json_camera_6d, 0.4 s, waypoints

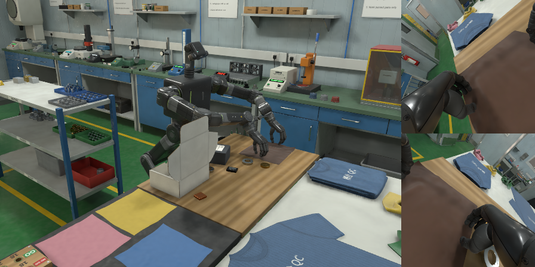R 346 113 1945, -1 93 37, 80 23 -55, 30, tips 15 24 124, 21 69 125, 4 69 125, -13 70 122, -28 72 110. L 477 53 2103, -1 93 37, -80 -23 55, 30, tips 15 -25 125, 21 -69 125, 4 -69 125, -13 -70 122, -27 -72 109. Base. Camera 1659, 1 -93 -36
{"right": {"position": [0.346, 0.113, 1.945], "rotation": [0.595, -0.290, 0.749, 0.803, 0.228, -0.550], "gripper": 0.030, "thumb": [0.015, 0.024, 0.124], "index": [0.021, 0.069, 0.125], "middle": [0.004, 0.069, 0.125], "ring": [-0.013, 0.070, 0.122], "little": [-0.028, 0.072, 0.110]}, "left": {"position": [0.477, 0.053, 2.103], "rotation": [-0.596, 0.287, -0.750, -0.803, -0.228, 0.551], "gripper": 0.030, "thumb": [0.015, -0.025, 0.125], "index": [0.021, -0.069, 0.125], "middle": [0.004, -0.069, 0.125], "ring": [-0.013, -0.070, 0.122], "little": [-0.027, -0.072, 0.109]}, "base": [0.000, 0.000, 0.000]}

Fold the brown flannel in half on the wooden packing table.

{"right": {"position": [0.346, 0.119, 1.948], "rotation": [0.596, -0.291, 0.748, 0.803, 0.226, -0.552], "gripper": 0.030, "thumb": [0.015, 0.024, 0.124], "index": [0.021, 0.069, 0.125], "middle": [0.004, 0.069, 0.125], "ring": [-0.013, 0.070, 0.122], "little": [-0.028, 0.072, 0.110]}, "left": {"position": [0.477, 0.058, 2.105], "rotation": [-0.596, 0.287, -0.750, -0.803, -0.225, 0.552], "gripper": 0.030, "thumb": [0.015, -0.025, 0.125], "index": [0.021, -0.070, 0.125], "middle": [0.004, -0.070, 0.125], "ring": [-0.013, -0.070, 0.122], "little": [-0.027, -0.072, 0.109]}, "base": [0.000, 0.000, 0.000]}
